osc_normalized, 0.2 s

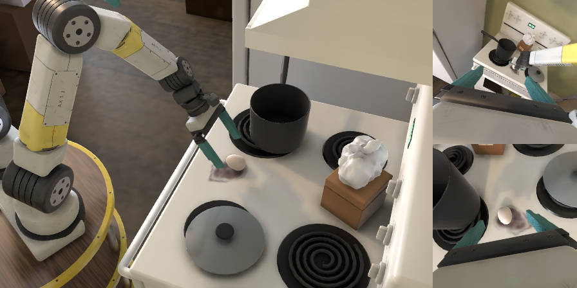R 549 -293 65, 22 -49 -84, -91 -42 0, 110. L 459 69 378, 45 -67 -59, -75 -64 15, 110. Camera -81 -1003 1082, 44 53 -72, 75 -66 -3

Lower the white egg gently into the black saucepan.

[0.026, -0.058, -0.106, 0.000, 0.000, 0.000, -0.27, 0.000, 0.000, 0.000, 0.000, 0.000, 0.000, -1.00]
